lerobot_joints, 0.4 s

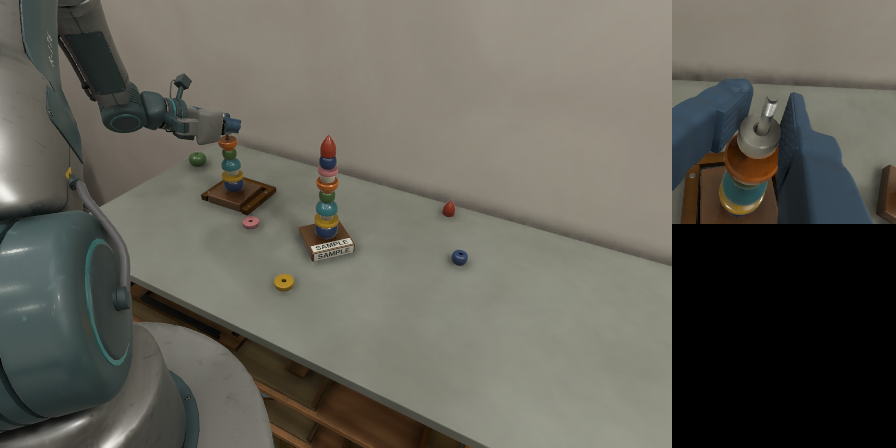R joints -45 53 93 -97 57 -37, 668 336 987, 86 -33 -39, -36 -93 0, 25. Torso joints 232. Base. Camera -17 -240 1352, 73 32 -60, 42 -90 4
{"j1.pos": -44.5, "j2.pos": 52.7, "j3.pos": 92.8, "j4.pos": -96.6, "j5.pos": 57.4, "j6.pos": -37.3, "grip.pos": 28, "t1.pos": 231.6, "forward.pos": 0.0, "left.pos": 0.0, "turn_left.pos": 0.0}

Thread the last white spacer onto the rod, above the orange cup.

{"j1.pos": -44.6, "j2.pos": 54.5, "j3.pos": 92.4, "j4.pos": -97.6, "j5.pos": 57.6, "j6.pos": -35.6, "grip.pos": 51, "t1.pos": 231.7, "forward.pos": 0.0, "left.pos": 0.0, "turn_left.pos": 0.0}
